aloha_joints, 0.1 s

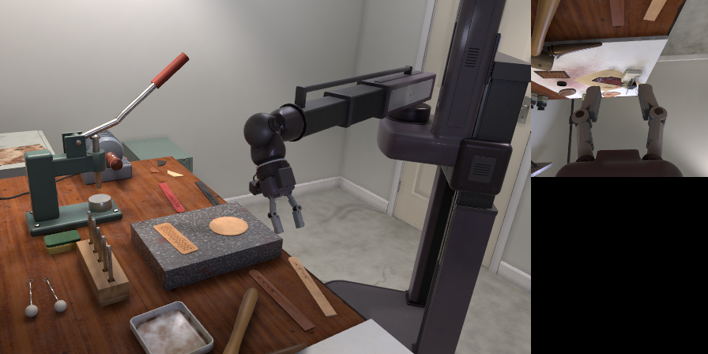R joints -64 176 176 35 -79 105, 331 829 181, -42 41 -81, -70 -71 0, 38. Torso joints 738. Camera 244 1585 589, 17 -91 -38, -98 -21 7
[-1.119, 0.176, 0.176, 0.608, -1.383, 1.839, 0.54, 0.738]

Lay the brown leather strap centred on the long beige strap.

[-1.118, 0.176, 0.176, 0.610, -1.383, 1.838, 0.54, 0.710]
